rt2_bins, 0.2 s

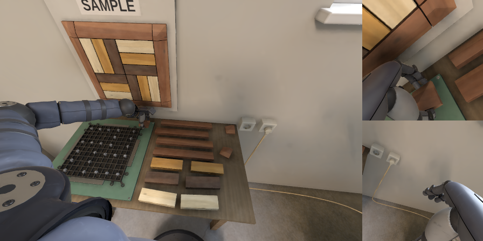R 381 -360 386, 0 0 -100, 100 0 0, 96, tips 15 -12 123, 21 106 124, 4 106 125, -13 107 122, -28 104 102. L 535 434 59, -3 -1 -100, -95 -31 3, 45, tips 15 -17 124, 24 -77 126, 6 -77 125, -10 -42 57, -22 -41 52. Base. Head 24 47. Camera 123 32 655, 62 28 -73, 41 -91 0

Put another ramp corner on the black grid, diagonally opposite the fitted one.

0 128 128 128 128 128 128 0 128 128 128 128 128 128 128 128 128 128 128 128 128 128 128 131 129 123 128 128 128 174 128 128 128 128 128 128 128 128 128 128 128 128 128 128 128 128 128 128 128 128
